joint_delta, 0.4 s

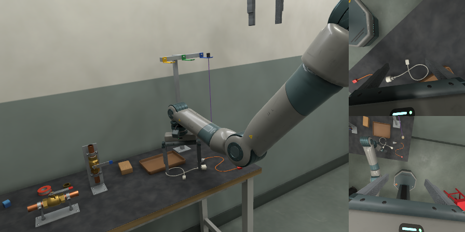R joints 115 11 -78 88 -65 106 -96, 521 30 628, 0 0 -100, 0 -100 0, 128. L joints 33 9 5 72 5 -105 141, 662 359 54, 0 0 -100, 51 86 0, 128. Torso joints 828. Camera -193 806 585, 86 -43 -29, -47 -88 -9

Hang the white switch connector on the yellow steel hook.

L498499500488499513499460
